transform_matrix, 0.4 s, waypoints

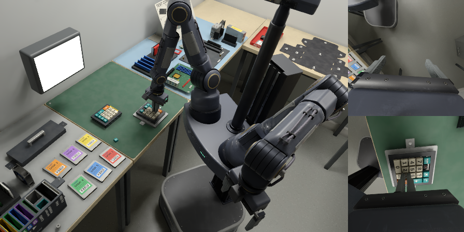R 259 -292 49, 0 0 -100, 54 -84 0, 5. L 326 413 357, 0 0 -100, 0 100 0, 110. Base. Camera 707 623 1054, -37 -60 -71, -90 42 11
right matrix: 0.844 0.537 0.000 0.259 0.537 -0.844 -0.001 -0.292 -0.001 0.001 -1.000 0.049; gripper: 0.005
left matrix: -1.000 0.000 -0.001 0.326 0.000 1.000 -0.001 0.413 0.001 -0.001 -1.000 0.357; gripper: 0.110
base: 0.000 0.000 0.000

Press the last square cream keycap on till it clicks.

right matrix: 0.844 0.537 0.000 0.260 0.537 -0.844 -0.002 -0.292 -0.001 0.002 -1.000 0.058; gripper: 0.030
left matrix: -1.000 0.000 -0.002 0.327 0.000 1.000 -0.001 0.412 0.002 -0.001 -1.000 0.357
